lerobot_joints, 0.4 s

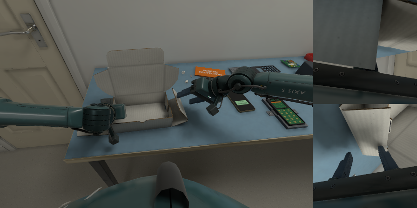R joints 88 46 -105 102 -90 30 -128, 529 -81 66, 36 60 -71, -16 79 59, 59. L joints 75 50 -102 126 -161 82 -80, 480 198 36, 74 14 -66, -18 98 1, 2. Torso joints 331. Base. Head 4 46. Camera 108 5 460, 69 5 -72, 7 -100 0
{"right_j1.pos": 88.5, "right_j2.pos": 45.6, "right_j3.pos": -104.8, "right_j4.pos": 101.5, "right_j5.pos": -90.5, "right_j6.pos": 30.2, "right_j7.pos": -127.7, "right_grip.pos": 53, "left_j1.pos": 75.3, "left_j2.pos": 49.7, "left_j3.pos": -102.2, "left_j4.pos": 126.0, "left_j5.pos": -161.5, "left_j6.pos": 81.9, "left_j7.pos": -80.4, "left_grip.pos": 2, "t1.pos": 330.6, "forward.pos": 0.0, "left.pos": 0.0, "turn_left.pos": 0.0, "pan.pos": 4.1, "tilt.pos": 46.0}

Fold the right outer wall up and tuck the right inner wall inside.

{"right_j1.pos": 80.9, "right_j2.pos": 45.0, "right_j3.pos": -99.8, "right_j4.pos": 110.3, "right_j5.pos": -133.0, "right_j6.pos": 30.6, "right_j7.pos": -90.4, "right_grip.pos": 63, "left_j1.pos": 74.8, "left_j2.pos": 49.3, "left_j3.pos": -102.8, "left_j4.pos": 124.7, "left_j5.pos": -161.3, "left_j6.pos": 80.8, "left_j7.pos": -81.0, "left_grip.pos": 0, "t1.pos": 330.0, "forward.pos": 0.0, "left.pos": 0.0, "turn_left.pos": 0.0, "pan.pos": 4.1, "tilt.pos": 45.9}
